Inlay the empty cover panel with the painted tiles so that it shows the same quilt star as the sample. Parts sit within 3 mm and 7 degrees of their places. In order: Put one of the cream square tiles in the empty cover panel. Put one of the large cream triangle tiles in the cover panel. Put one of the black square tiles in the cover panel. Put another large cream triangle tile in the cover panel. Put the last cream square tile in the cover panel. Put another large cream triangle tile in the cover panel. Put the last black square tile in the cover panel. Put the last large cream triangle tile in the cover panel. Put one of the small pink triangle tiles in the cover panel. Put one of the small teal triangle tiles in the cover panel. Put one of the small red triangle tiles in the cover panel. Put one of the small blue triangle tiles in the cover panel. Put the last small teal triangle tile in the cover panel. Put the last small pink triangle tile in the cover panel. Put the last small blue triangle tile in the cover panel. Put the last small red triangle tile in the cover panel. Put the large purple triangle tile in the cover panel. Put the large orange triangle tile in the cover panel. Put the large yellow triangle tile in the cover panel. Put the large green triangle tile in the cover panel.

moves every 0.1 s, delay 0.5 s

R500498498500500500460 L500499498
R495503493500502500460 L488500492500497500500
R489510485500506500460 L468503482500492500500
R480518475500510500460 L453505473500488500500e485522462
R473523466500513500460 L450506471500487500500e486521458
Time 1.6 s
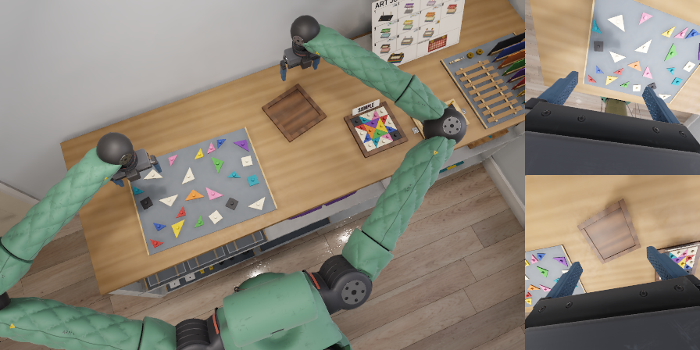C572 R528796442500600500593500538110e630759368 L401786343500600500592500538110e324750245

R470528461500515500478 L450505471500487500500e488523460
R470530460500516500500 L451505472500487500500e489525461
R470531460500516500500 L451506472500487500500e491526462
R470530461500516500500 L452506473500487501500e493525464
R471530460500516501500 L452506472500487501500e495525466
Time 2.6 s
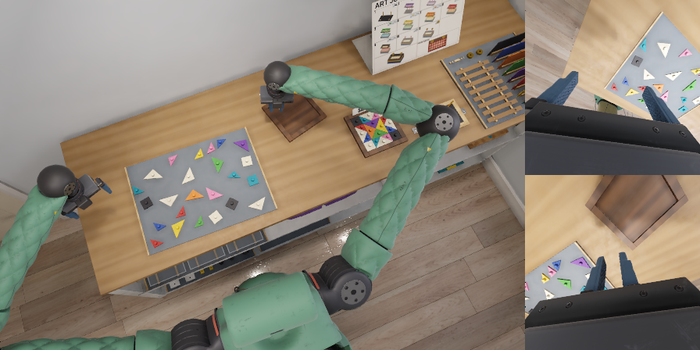C572 R505819413500600501600500497023e625759372 L359792321500600500572500570110e314771208

R474528463500515501500e469501514 L453505473500487501500
R476526466500513501500e469500513 L453505472500487501500
R482519474500510501500e473501511 L453504472500487500500
R487514482499507501500e479502509 L452504472500487500500
R494507490499504501500 L465503480500491501500
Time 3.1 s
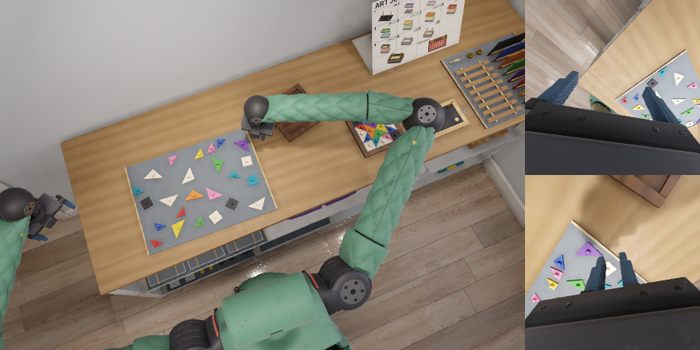C572 R489835393501600500595499469023e613758378 L334795307500600500554500584110e314784191

R499502496500502500500 L485501491
hold
hold
hold
R500498499 L501498499
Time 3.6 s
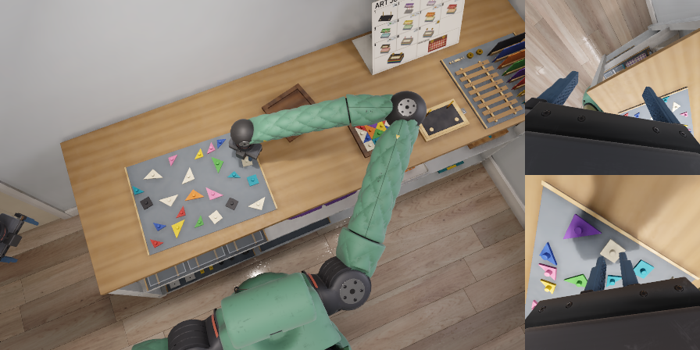C572 R480845382500600500589500454023e603757382 L311798295501600500535499594110e315793180

hold
R501497499 L502496499
L503496499
hold
R501499499
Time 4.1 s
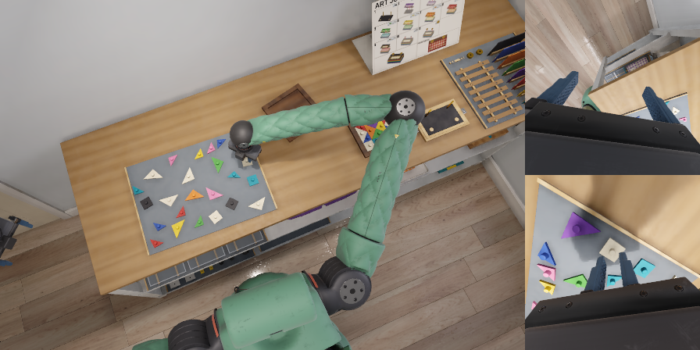C572 R480845381500600500588500453023e602757382 L309799294500600500534500594110e316795178

hold
R501500499 L501498499
R502510500
R503522501
R502521501
R502512500
R501503500
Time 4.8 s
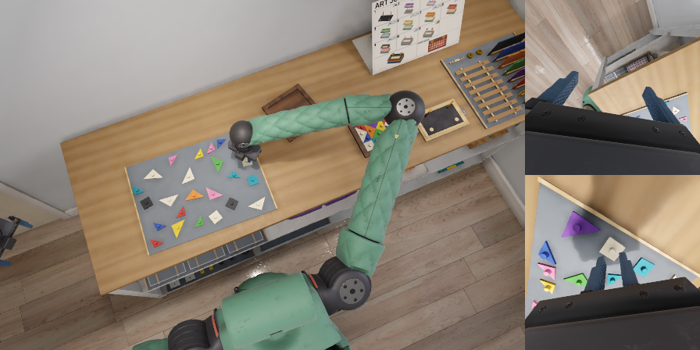C572 R480845381500600500588500453023e602757382 L309798294500600500534500594110e316795179

hold
R501499499
R501499499500500501476
hold
R501499500500500500500
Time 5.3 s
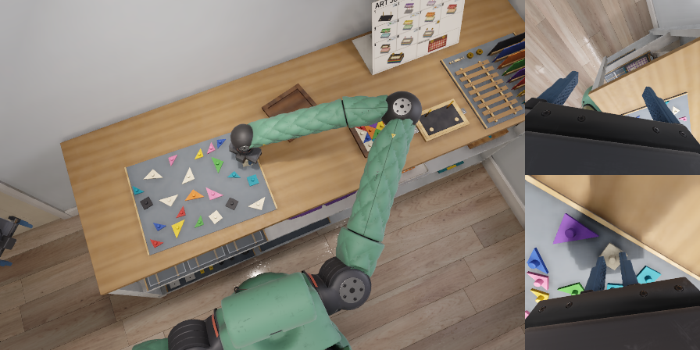C572 R480852381501600500588500453023e601761384 L309798294500600500534500594110e316795179

hold
hold
hold
R501495499
R502486499e498495499
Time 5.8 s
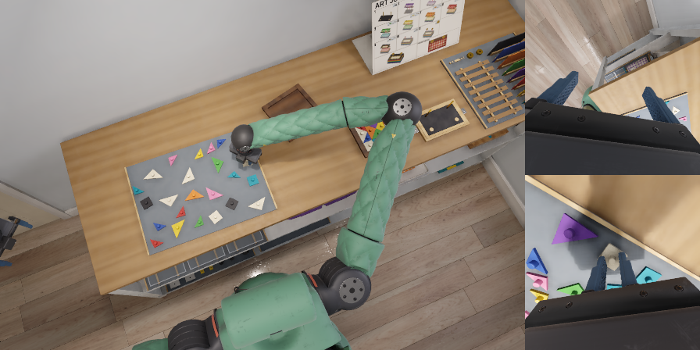C572 R480853381500600500588500453011e601761384 L309798293500600500534500594110e316795179

R505479504500499500500e503492496
R511479514500498500500e509496495
R519485526500496500500e516504495
R527492537500494500500e524508494
R532497544500493500500e524512494
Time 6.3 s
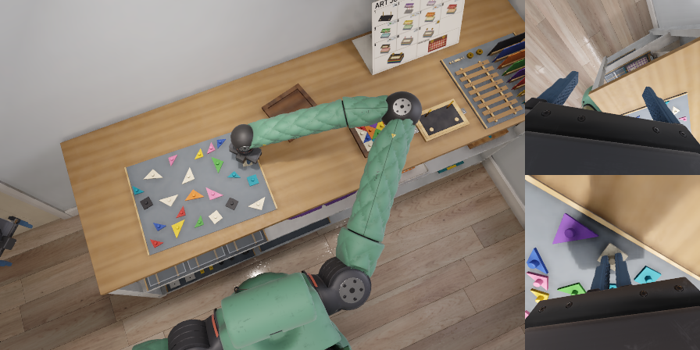C572 R480851381500600500588500453011e602760384 L309798294500600500534500594110e316795179

R534499547500493500500e523513494
R532499546500493500500e519513495
R532498546501493500500e518512495
R533498545501493500500e514511496
R533499546501493500500e512510497
